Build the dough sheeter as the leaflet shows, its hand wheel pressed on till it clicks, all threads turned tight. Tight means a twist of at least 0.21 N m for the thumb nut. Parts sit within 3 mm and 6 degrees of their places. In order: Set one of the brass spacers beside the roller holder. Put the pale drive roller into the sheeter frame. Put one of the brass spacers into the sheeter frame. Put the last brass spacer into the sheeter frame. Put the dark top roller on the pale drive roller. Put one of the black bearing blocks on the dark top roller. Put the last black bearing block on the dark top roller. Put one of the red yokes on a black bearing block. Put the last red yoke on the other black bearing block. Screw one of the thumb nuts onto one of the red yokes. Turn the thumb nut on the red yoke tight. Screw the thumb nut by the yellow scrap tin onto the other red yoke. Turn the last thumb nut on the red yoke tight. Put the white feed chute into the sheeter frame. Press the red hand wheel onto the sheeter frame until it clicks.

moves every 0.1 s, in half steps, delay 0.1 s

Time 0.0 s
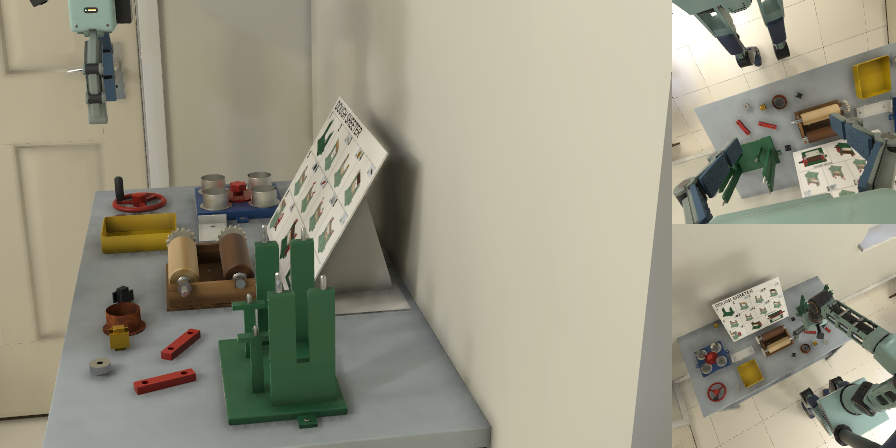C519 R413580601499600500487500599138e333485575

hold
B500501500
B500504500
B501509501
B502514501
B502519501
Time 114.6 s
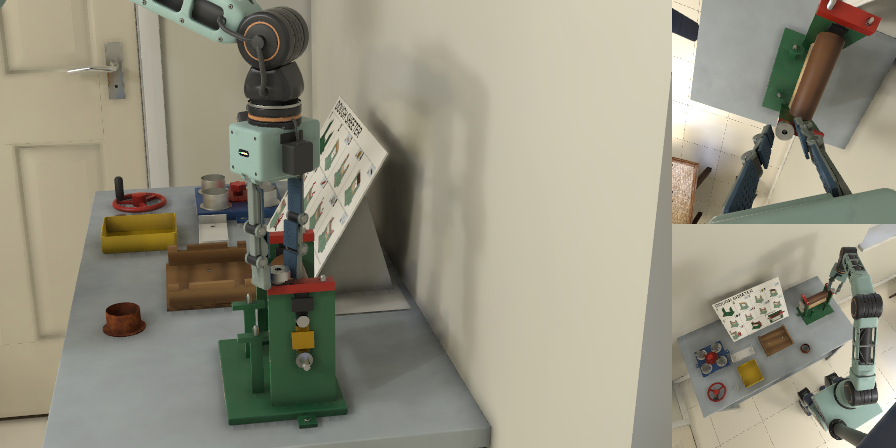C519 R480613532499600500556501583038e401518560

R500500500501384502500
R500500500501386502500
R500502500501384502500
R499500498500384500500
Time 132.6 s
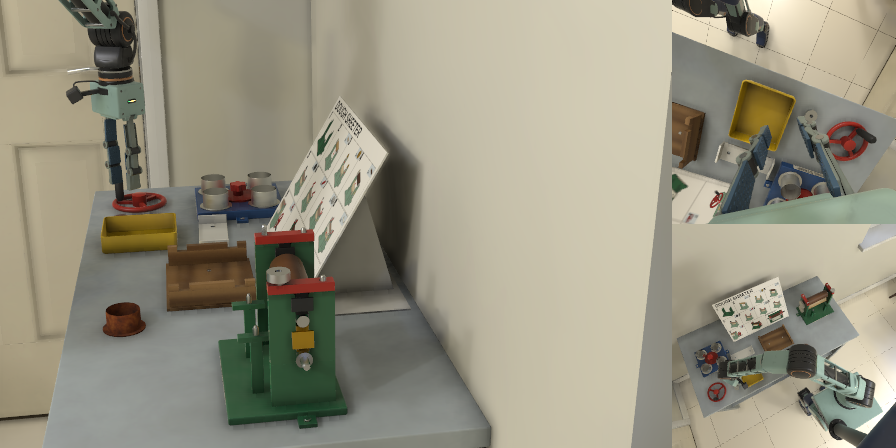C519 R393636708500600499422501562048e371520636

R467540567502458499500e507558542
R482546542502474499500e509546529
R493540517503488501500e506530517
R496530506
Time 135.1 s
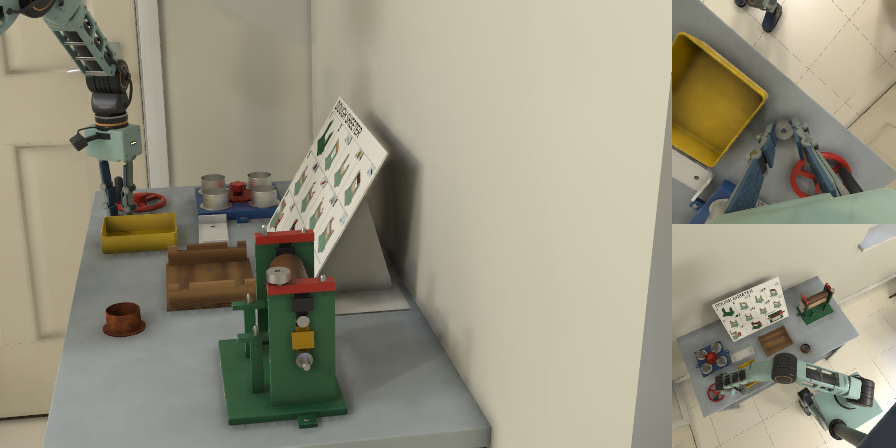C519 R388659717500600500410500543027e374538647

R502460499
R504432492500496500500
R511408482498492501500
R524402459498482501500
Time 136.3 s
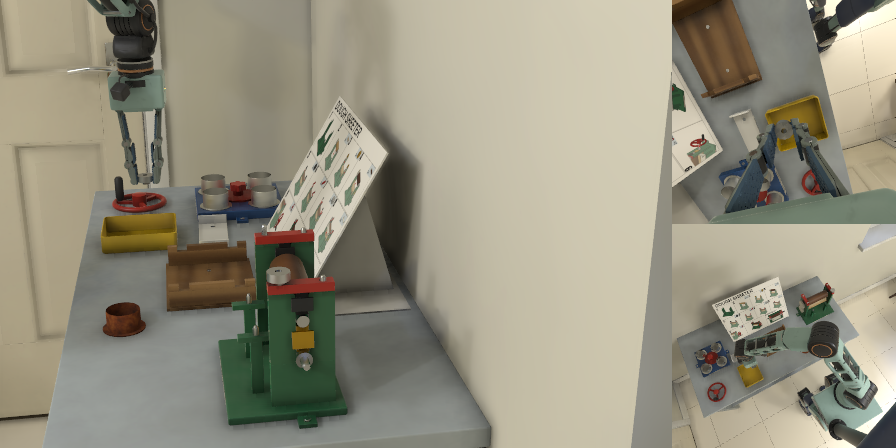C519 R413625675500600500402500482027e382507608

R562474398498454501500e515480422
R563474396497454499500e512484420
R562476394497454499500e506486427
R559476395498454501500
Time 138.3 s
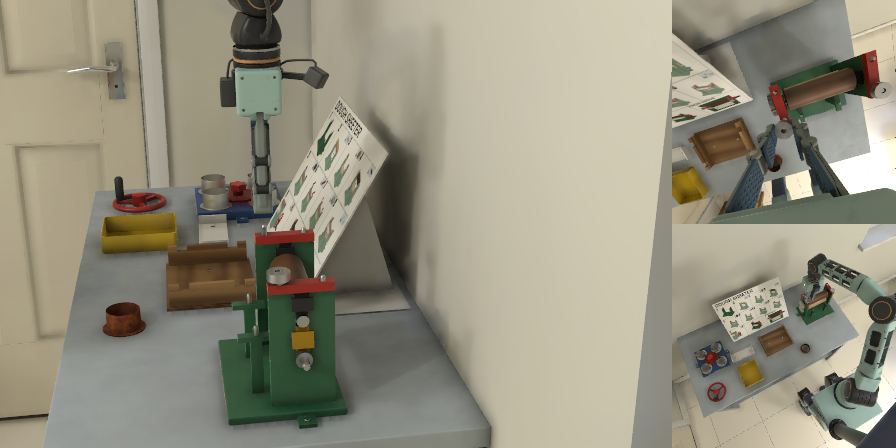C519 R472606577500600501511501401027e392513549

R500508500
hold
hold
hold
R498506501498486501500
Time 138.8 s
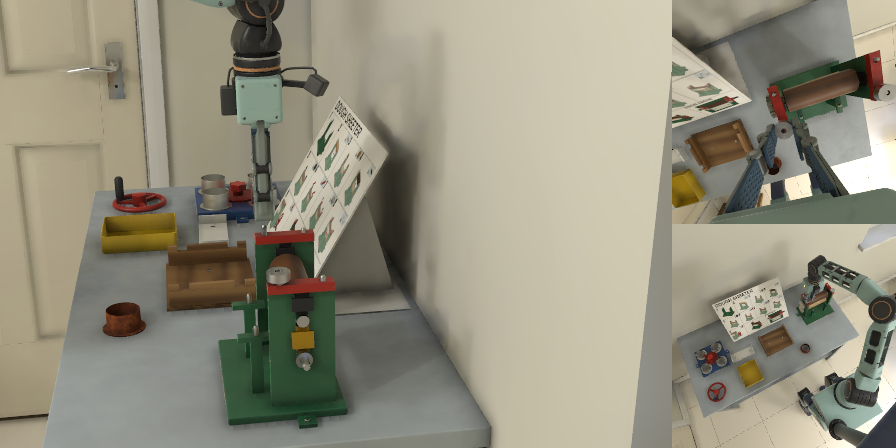C519 R472607577500600501511500401027e392513549

R498514501499476503500
R500516500499480503500
R500514500500490500500
R500510500
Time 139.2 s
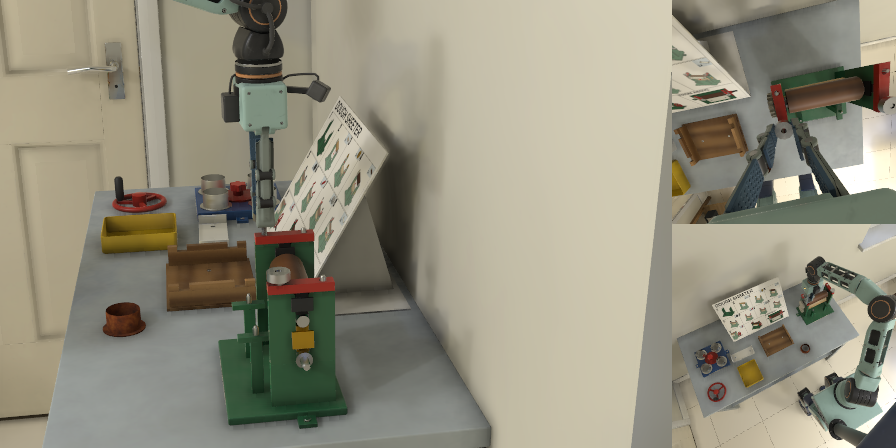C519 R472610577499600500525500403027e393515548

R499510498500500500500e504508492
R500510500
R500510500
R500506500
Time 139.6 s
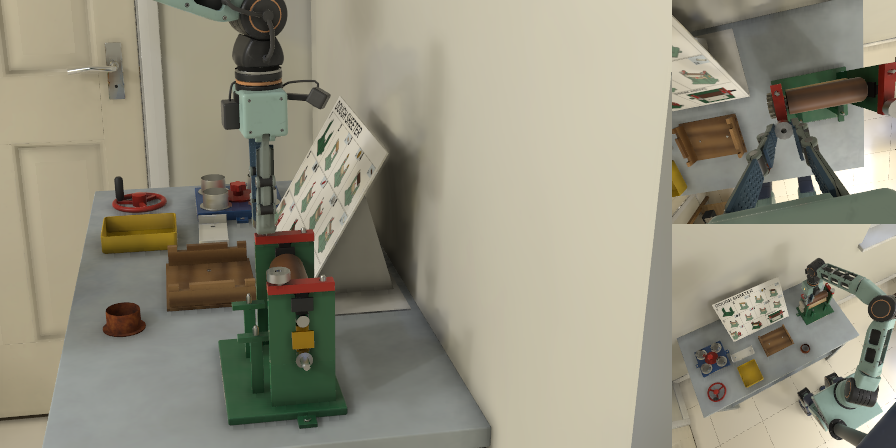C519 R472612577499600500525500403027e394516547

R500502500500508500500
R500502500500548500500
R500502500499592498500
R500502500499612498500
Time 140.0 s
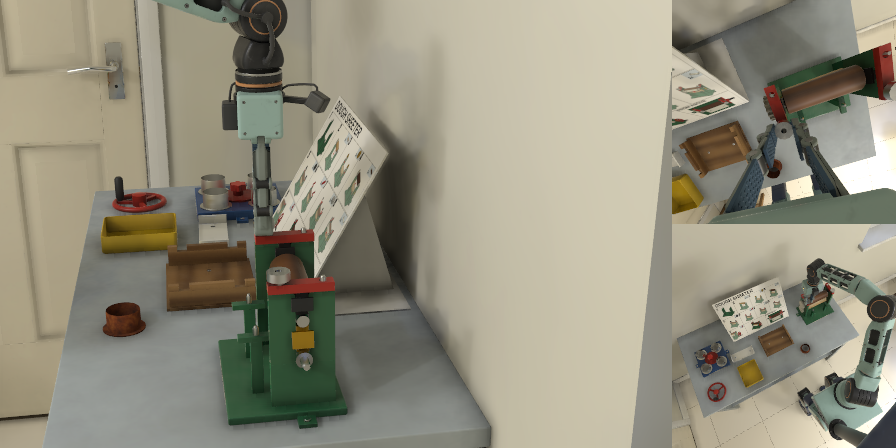C519 R472612577499600500489500401027e394514550

R500502500499618498500
R502502499499620498500
R499502498499616498500
R499502498499616498500
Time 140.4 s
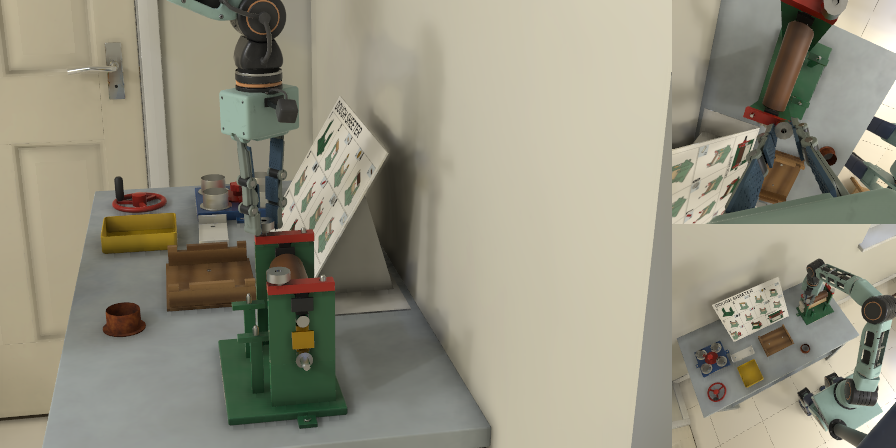C519 R472612577499600500417499444027e393511557

R499502498497620499500
R499502498497618499500
R499502498497616499500
R499502498497618499500
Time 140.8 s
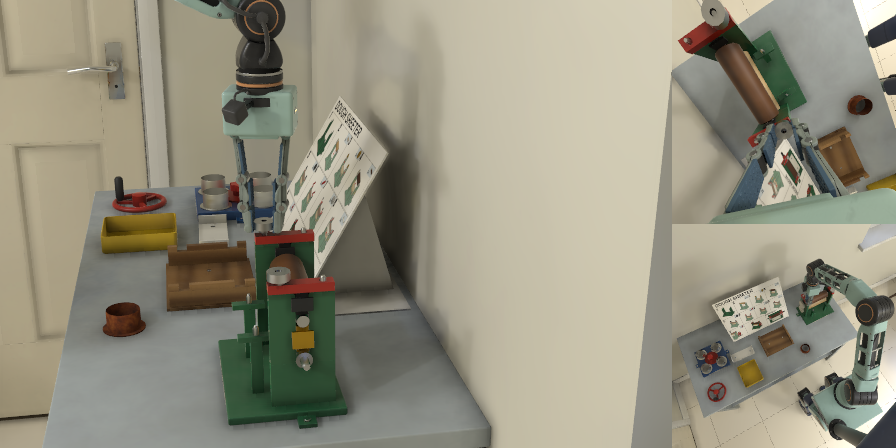C519 R472612577499600500404499529027e393509564

R499502498497618499500
R497502499497620499500
R497502499497616499500
R497502499497616499500e499494521
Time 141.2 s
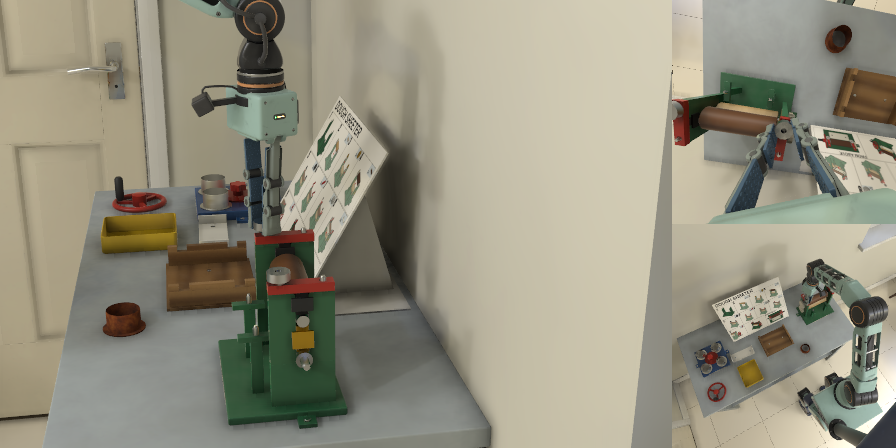C519 R472612577499600500462499593027e392508570

R497502499497618499500
R497502499497620499500
R497502499497618499500
R497500499497616499500
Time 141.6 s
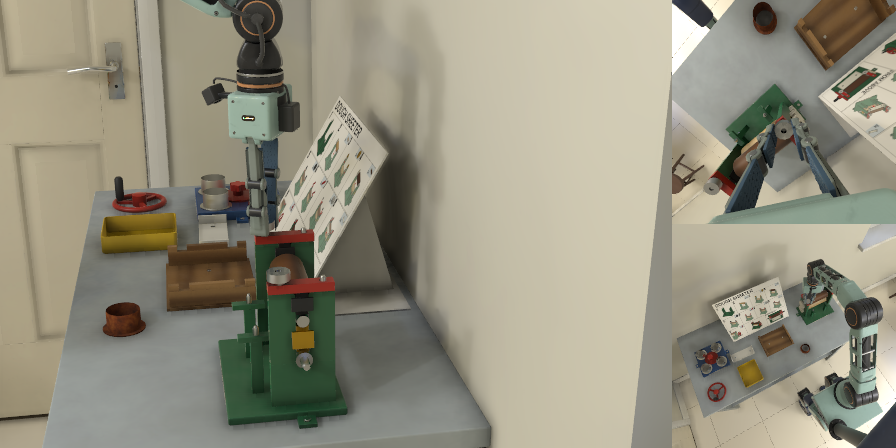C519 R472612576499600500547500588027e392507575

R498500501498618501500
R498500501498616501500
R498500501497618499500
R498502501497620499500
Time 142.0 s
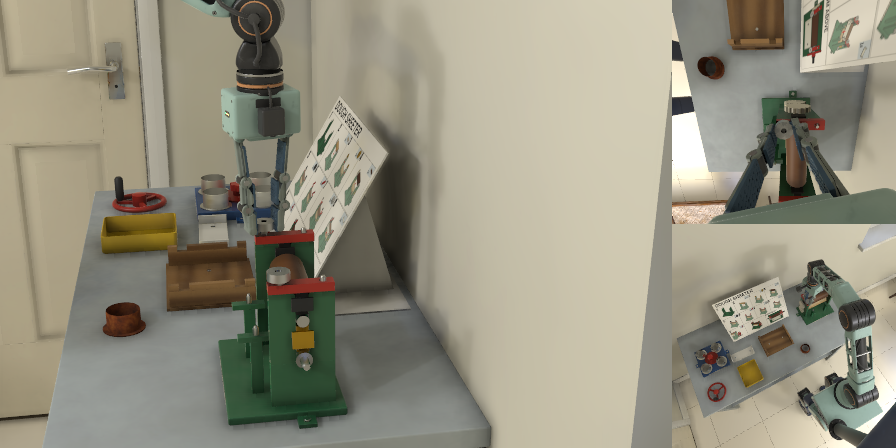C519 R472612576499600500598501519026e392507581

R498502501497618499500
R498502501499616498500
R498502501499618498500
R498502501497618499500
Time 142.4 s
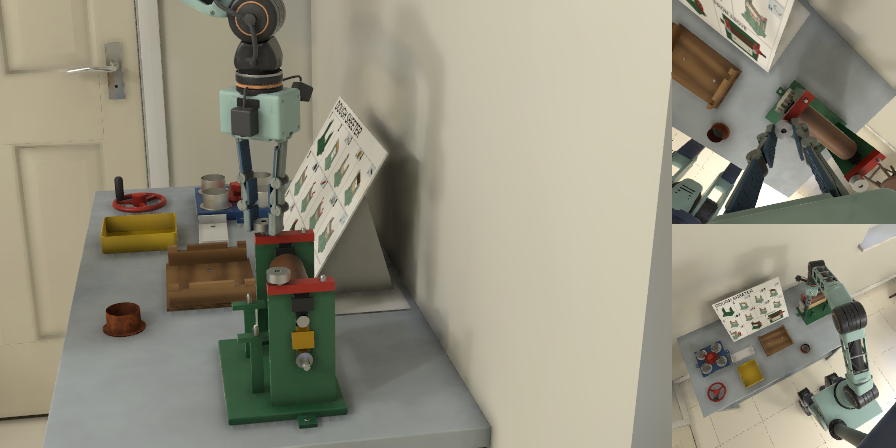C519 R472612576499600500577501436026e392508588

R498502501497618499500
R498502501497618499500
R498502501497610499500
R500502500497570499500
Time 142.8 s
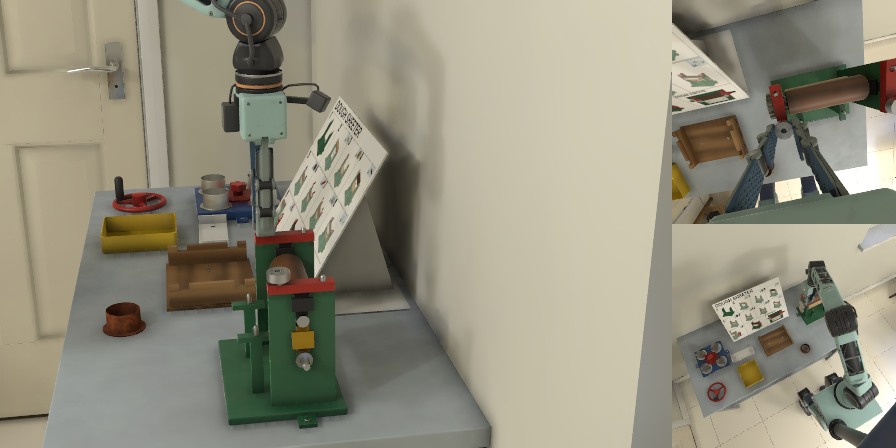C519 R472612577499600500501500400026e393510595

R500502500498524501500
hold
hold
R500502500498498501511
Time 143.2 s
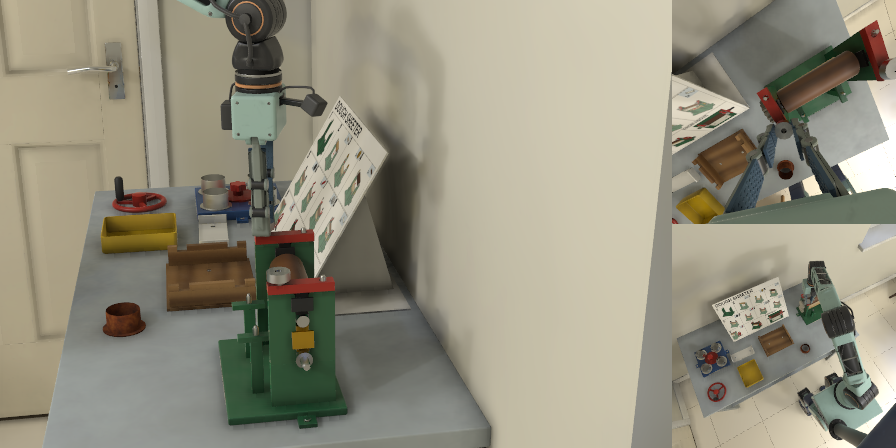C519 R472613577499600500490500400026e393511595

hold
R500502500498500501500
hold
R500498500500492500500
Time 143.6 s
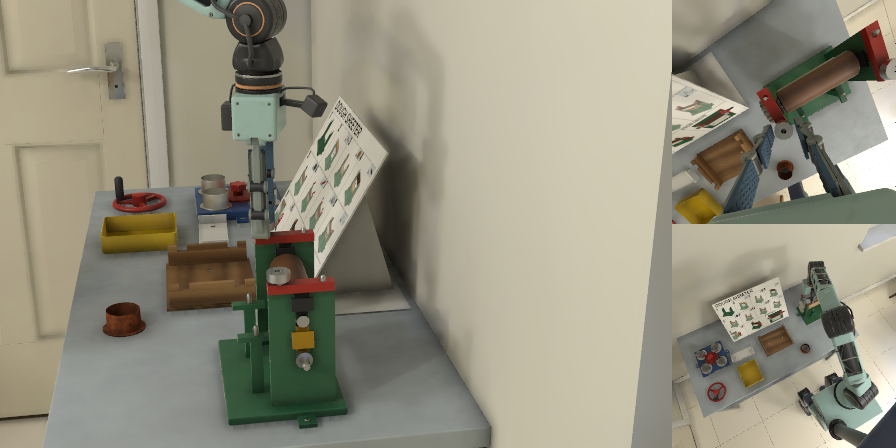C519 R472613577499600500491499400038e393511596

R500498500500450500500
R499500498500408500500
R499500498501386502500
R500500500501382502500
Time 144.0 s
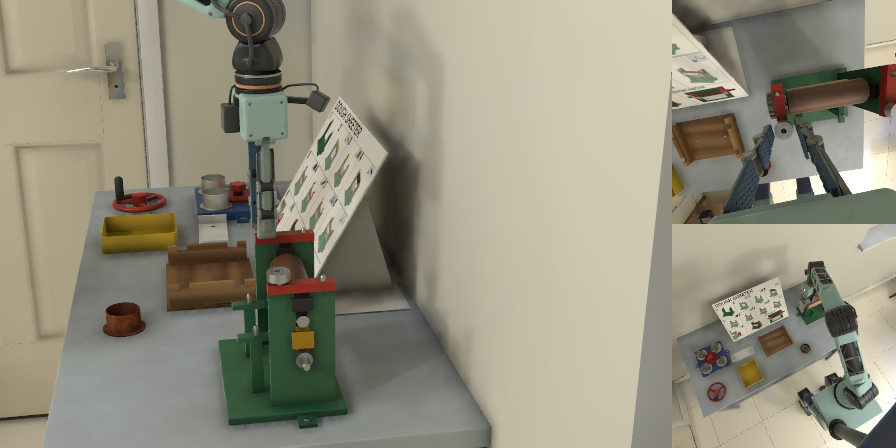C519 R472613576499600499547500411038e392509591

R501500502501382502500
R500500500501384502500
R502498499503384501500
R502498499503384501500
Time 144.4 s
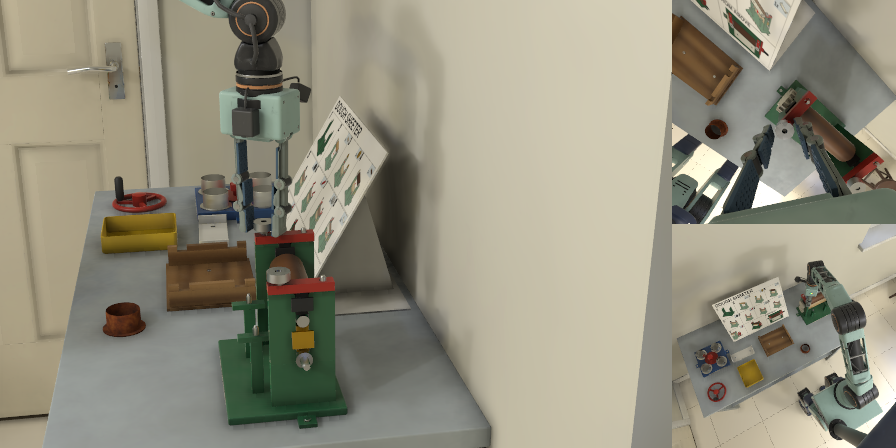C519 R472613576498600500598501480038e393508585

R500500500500382500500
R500500500500382500500
R500500500501382502500
R500500500501384502500
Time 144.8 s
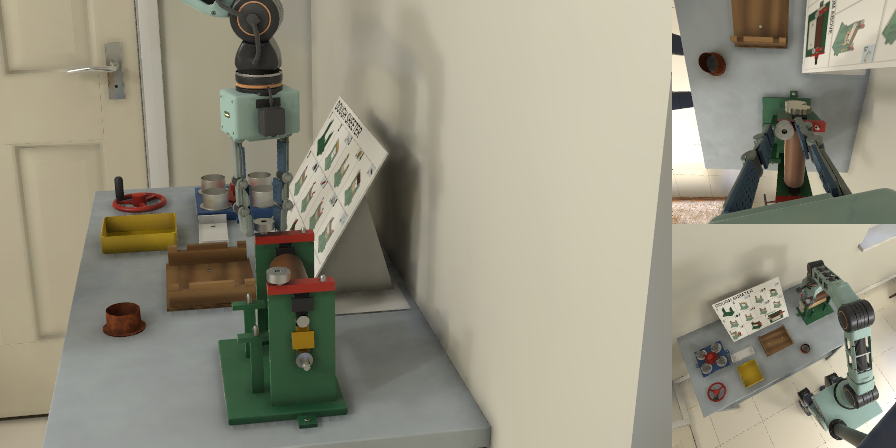C519 R472613576499600499578501563038e392507579

R500500500501382502500
R500500500501382502500
R500500500501382502500
R500502500501382502500
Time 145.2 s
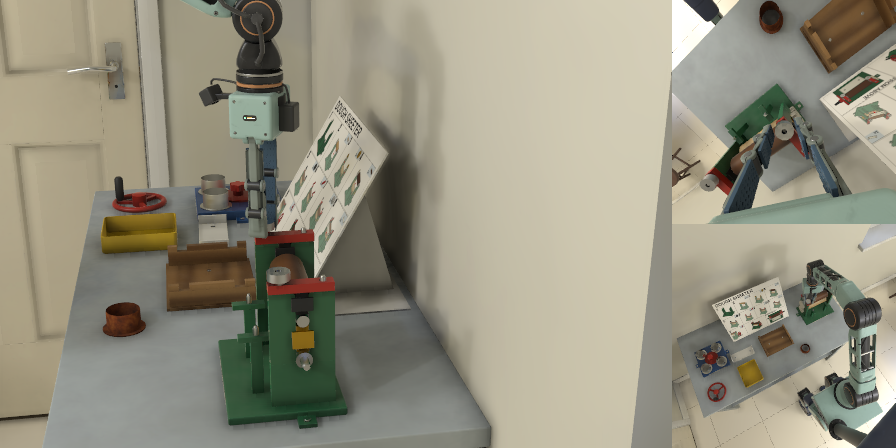C519 R472613577498600499500501600038e392507573

R500500500500384500500
R500500500500384500500
R500500500501382502500
R499502498501382502500
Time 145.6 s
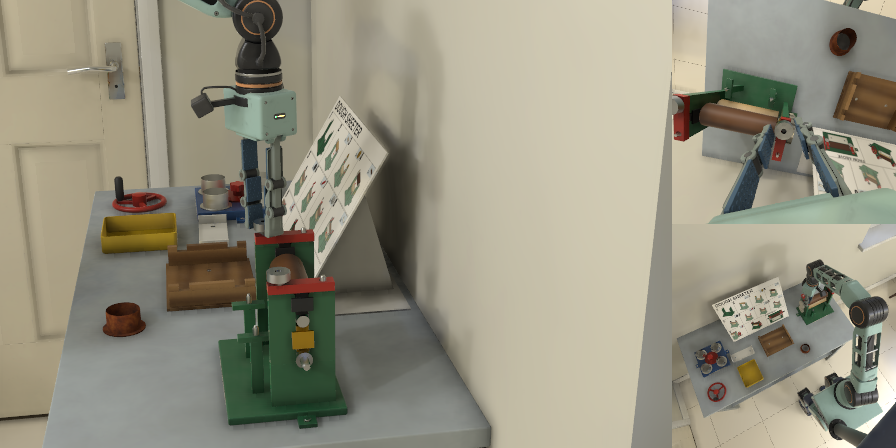C519 R472613577499600499423500564038e392508567

R501500497501382502500
R500498500501382502500
R500500500500382500500
R500502500500382500500e501512464
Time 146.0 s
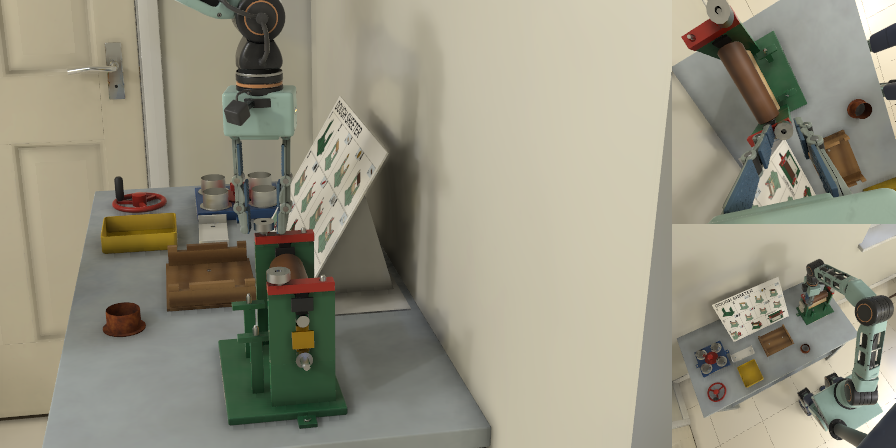C519 R472613576499600499402499481038e393509561

R500500500501384502500
R500500500501384502500
R500500500501384502500
R500500500500380500500
